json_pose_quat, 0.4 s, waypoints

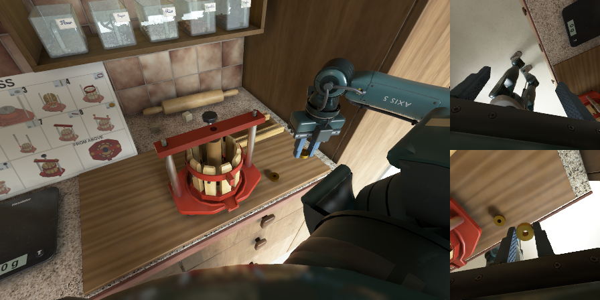R 275 -457 1016, 2 0 -100, -49 -87 -1, 28. L 282 281 1245, 0 0 -100, 65 -76 0, 110. Base. Head -38 45. Camera 94 -50 1410, 56 -44 -70, -61 -79 0
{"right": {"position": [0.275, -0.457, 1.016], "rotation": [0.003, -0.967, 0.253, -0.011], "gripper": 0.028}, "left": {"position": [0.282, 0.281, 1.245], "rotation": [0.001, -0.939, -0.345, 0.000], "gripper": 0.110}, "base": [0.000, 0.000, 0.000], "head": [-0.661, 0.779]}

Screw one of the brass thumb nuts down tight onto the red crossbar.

{"right": {"position": [0.323, -0.401, 1.159], "rotation": [0.004, -0.993, 0.114, -0.010], "gripper": 0.022}, "left": {"position": [0.282, 0.281, 1.244]}}
